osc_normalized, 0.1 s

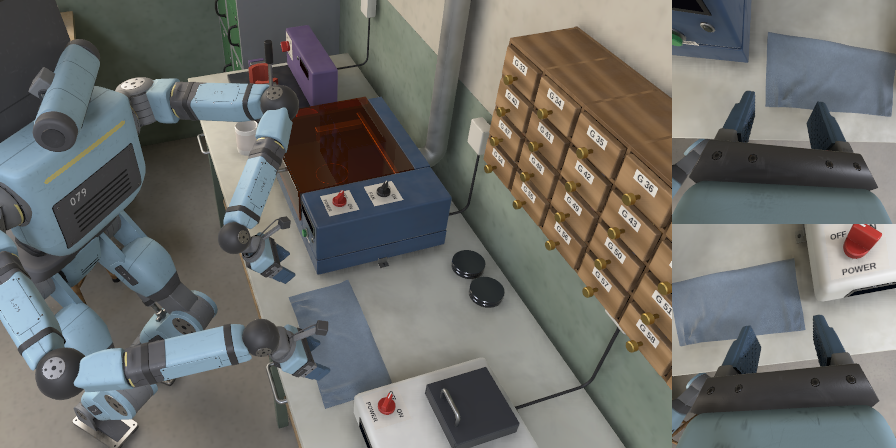R 827 -127 1011, 48 47 -74, 70 -72 0, 66. L 623 86 1011, 51 43 -74, 65 -76 0, 66. Camera 1220 -836 2205, -32 65 -69, 90 45 1

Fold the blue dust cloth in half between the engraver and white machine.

done
